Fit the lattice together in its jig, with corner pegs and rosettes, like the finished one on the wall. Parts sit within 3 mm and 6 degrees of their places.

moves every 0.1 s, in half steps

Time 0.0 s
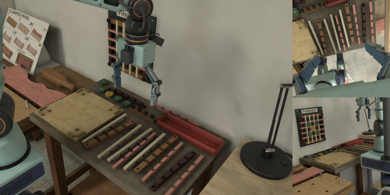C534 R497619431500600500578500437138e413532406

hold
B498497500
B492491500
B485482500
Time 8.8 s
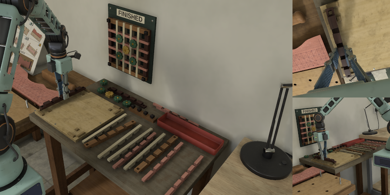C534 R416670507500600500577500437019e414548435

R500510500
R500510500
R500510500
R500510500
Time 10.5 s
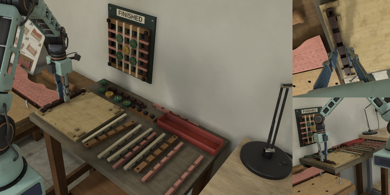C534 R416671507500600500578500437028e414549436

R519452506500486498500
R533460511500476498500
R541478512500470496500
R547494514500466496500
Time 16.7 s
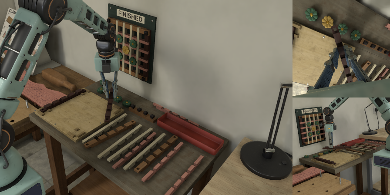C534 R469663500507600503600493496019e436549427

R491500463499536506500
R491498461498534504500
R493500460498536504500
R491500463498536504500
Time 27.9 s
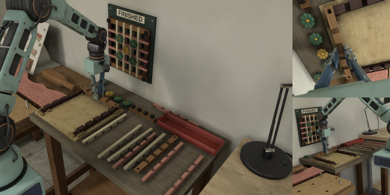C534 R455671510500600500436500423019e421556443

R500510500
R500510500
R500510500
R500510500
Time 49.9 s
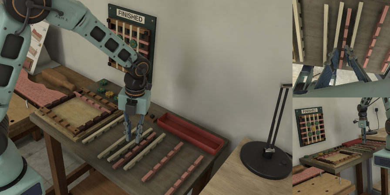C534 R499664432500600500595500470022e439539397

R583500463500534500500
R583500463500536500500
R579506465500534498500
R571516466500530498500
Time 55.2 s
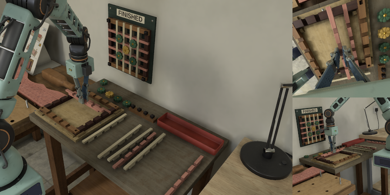C534 R440666494500600500564500577011e431544422

R496518504
hold
hold
hold
hold
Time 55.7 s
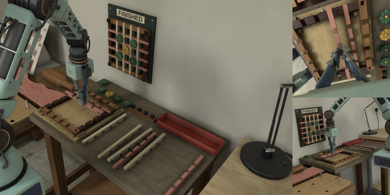C534 R440668494500600501564499577011e432545423

R500502500498500500500
R500504500
R500508500
R500508498500500502500
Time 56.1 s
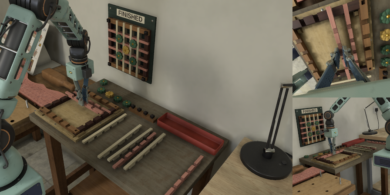C534 R440669494500600500564500577011e432546424

R500510498
R500510500
R500510500
R500510500
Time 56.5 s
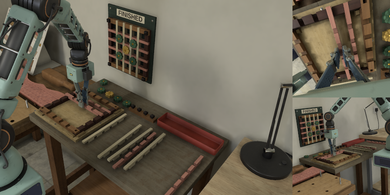C534 R440671494499600499564501577011e433547425

R500510500
R500508500
R500510500
R502510500
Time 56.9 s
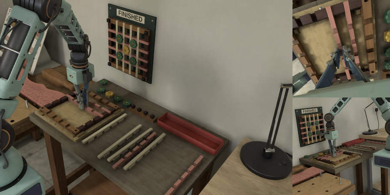C534 R440673494499600500564501577011e433547426

hold
R500502500
hold
hold
R500502500500500500510
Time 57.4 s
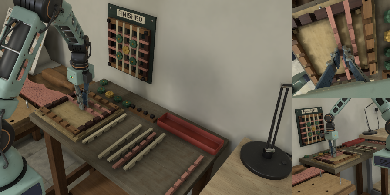C534 R440674494499600500564501577011e434548426

R500502500500500500509
hold
hold
R500490500
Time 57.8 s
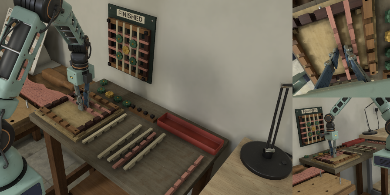C534 R440674494499600500564501577020e434548426

R500476500
R507460493500504500496
R519450482500514500500
R531456469500524500500
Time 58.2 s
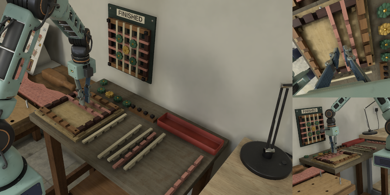C534 R443665491500600500569500572016e432544421

R541478458500530500500
R544496452498534500500
R546500452498536500500
R546500452500536500500
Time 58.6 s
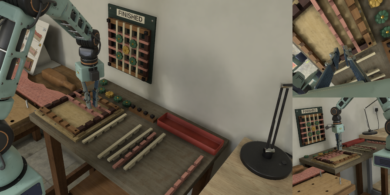C534 R453663481499600500585501552016e431541415

R546500452500534500500
R548502450498536500500
R546500454500534500500
R548500452500536498500
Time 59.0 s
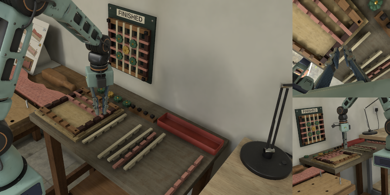C534 R464663470499600500596501527016e431539409

R544500452500536498500
R546500452498534500500
R546500452498534500500
R546500452500536500500
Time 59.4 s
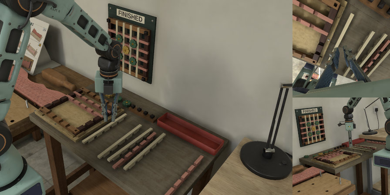C534 R474664460500600500600500500016e432538406

R546500452500536498500
R548500452498534498500
R546500452498534500500
R546500452500536500500
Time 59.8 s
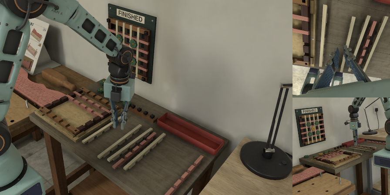C534 R484663449500600500596500474016e433538403

R548502450500536498500
R546502454500534500500
R546500452500536500500
R542506454500534498500
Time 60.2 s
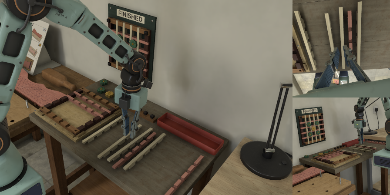C534 R494664438500600500586500449016e436539401

R541518458498530498500
R530530471498522500500
R515534485500512500500
R504524496
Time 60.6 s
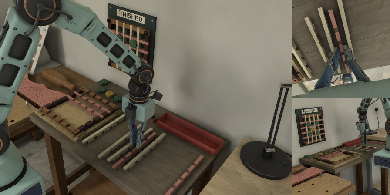C534 R499670433500600500578500437016e441541402

hold
hold
hold
R500500500
R500502500
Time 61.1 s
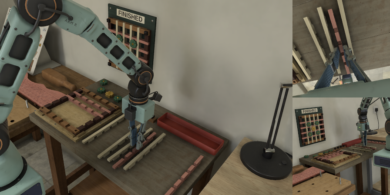C534 R499671433500600500578500438016e442541402

R500508500
R500516500
R500520500
R500522500
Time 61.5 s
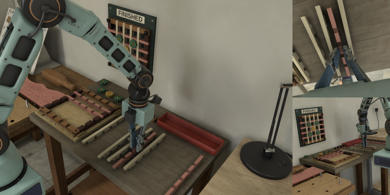C534 R499674433500600500578500438016e443542403

R500520500
R500516500
hold
R500502500
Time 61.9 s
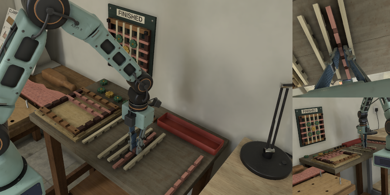C534 R499677433500600500578500438016e445544404

R500500500500500500490
hold
hold
hold
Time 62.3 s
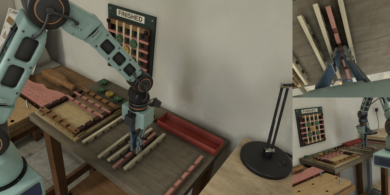C534 R499677433500600500578500438011e445544404

R500498500
R500484500
R498466502
R491446509500494500500
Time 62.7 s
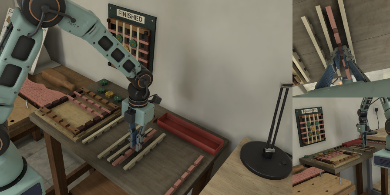C534 R499672433500600500578500438011e443542403

R479438518500484500500
R464454527500474500500
R453480536498468500500
R449496543498466500500
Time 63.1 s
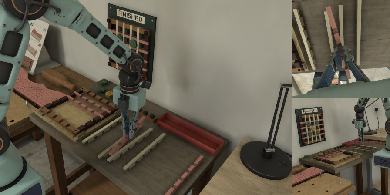C534 R491664440501600499589499455011e435538401

R447500543500464502500
R447500543502464502500
R449500541500466500500
R447500543500466500500
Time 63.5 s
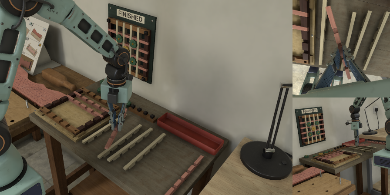C534 R479664449501600499598499481011e431537402

R447500543500464502500
R447500541500464502500
R447500541500466502500
R447500543502464500500
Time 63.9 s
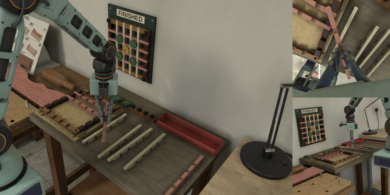C534 R468664458500600499600500507011e428537404

R449500543502464500500
R447498543500464500500
R447500543500466502500
R449500541500466502500
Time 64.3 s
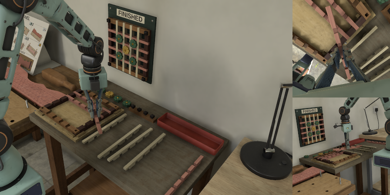C534 R456664468500600500594500534011e427537407

R447500543500464500500e503506512
R447500543500464500500
R449500541502466502500
R449500543502464502500
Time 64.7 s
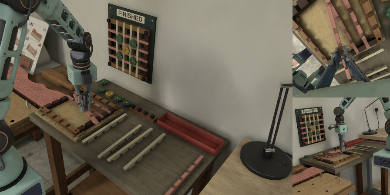C534 R444664477500600500581500558011e427538410

R447500543500464500500
R453504538500468500500
R459508534502472500500
R474516520502482502500
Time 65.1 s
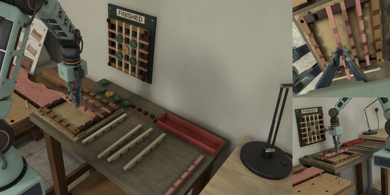C534 R435665485500600500566500575011e427540415

R487522511500490500500
R494516505
hold
R500500500
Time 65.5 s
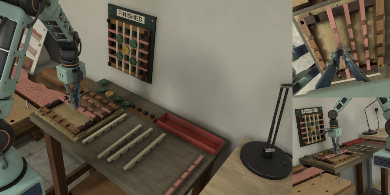C534 R433668486500600500564500577011e428541418

hold
hold
hold
R500502500
R502506500
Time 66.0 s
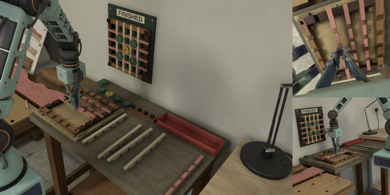C534 R434668486500600500564500577011e428542418

R502508498
R500510498
R500510500
R500510500
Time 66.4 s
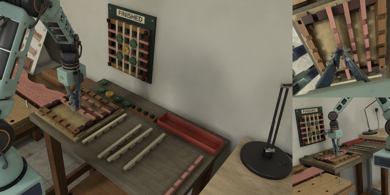C534 R434670486500600500564500577011e429542419

R500508500
R500508500
R500510500
R500510500
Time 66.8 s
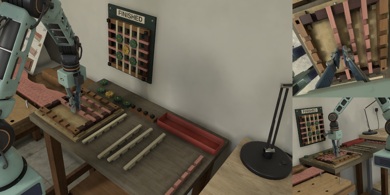C534 R434672486500600500564500577011e429543420

R500510500
R500510500
hold
R500502500
hold
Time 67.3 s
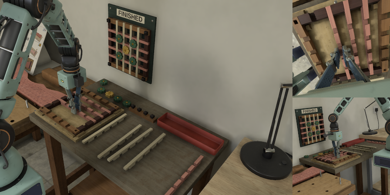C534 R434674486500600500564500577011e430544421

hold
R500502500498500500510
R500502500498500500509
R500502500500500500500
